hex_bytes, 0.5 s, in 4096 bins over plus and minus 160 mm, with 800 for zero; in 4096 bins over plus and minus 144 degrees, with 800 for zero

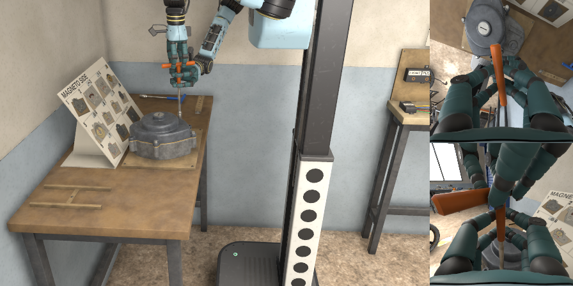R -130 429 1258, -38 -1 -92, -92 -1 38, 0, tips 19 -4 130, 19 9 130, -19 7 130, -19 -7 130. L -127 373 1271, 0 100 0, -30 0 95, 8, tips 19 8 130, 19 -16 130, -19 -11 131, -19 13 131. Base. Camera 1520, 0 47 88, 100 0 0

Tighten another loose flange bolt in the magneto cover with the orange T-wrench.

800800800800800800FFC8008008008007F07FC80080080080080F7F78027FE8027FD7FAB4FFFF800800800800800800800800800800800800800800800
